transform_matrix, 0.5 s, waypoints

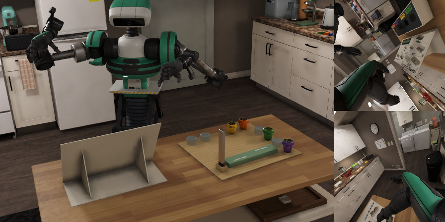R 557 -232 541, 68 51 -53, 59 -80 -2, 96, tips 15 -12 123, 21 106 124, 4 106 125, -13 107 122, -28 104 102. L 449 282 378, 98 8 -18, -4 97 22, 50, tips 15 -3 125, 15 -91 126, 6 -44 74, -10 -40 66, -21 -39 60. Base. Camera 2175 525 983, -91 -14 -39, -13 99 -4
right matrix: 0.437 0.595 0.675 0.557 0.301 -0.804 0.514 -0.232 0.848 -0.021 -0.530 0.541; gripper: 0.096; thumb: 0.015 -0.012 0.123; index: 0.021 0.106 0.124; middle: 0.004 0.106 0.125; ring: -0.013 0.107 0.122; little: -0.028 0.104 0.102
left matrix: -0.188 -0.038 0.981 0.449 0.210 0.975 0.078 0.282 -0.960 0.221 -0.175 0.378; gripper: 0.050; thumb: 0.015 -0.003 0.125; index: 0.015 -0.091 0.126; middle: 0.006 -0.044 0.074; ring: -0.010 -0.040 0.066; little: -0.021 -0.039 0.060
base: 0.000 0.000 0.000

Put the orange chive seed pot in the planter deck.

right matrix: 0.437 0.594 0.676 0.557 0.300 -0.804 0.513 -0.233 0.848 -0.022 -0.530 0.541
left matrix: -0.324 -0.559 0.763 0.392 -0.220 0.829 0.514 0.447 -0.920 -0.001 -0.391 0.325; gripper: 0.049; ring: -0.010 -0.041 0.065
